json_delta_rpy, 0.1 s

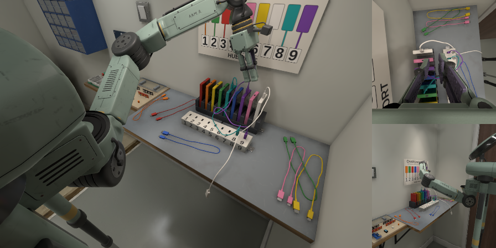R 754 -168 254, -4 -42 -91, -100 9 0, 21. Base. Camera 168 -330 534, 58 47 -66, 60 -80 -4

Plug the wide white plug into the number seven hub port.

{"arm": {"position": {"x": -25.3, "y": -3.8, "z": -2.7}, "rotation": {"roll": 1.7, "pitch": -0.6, "yaw": -6.0}}}
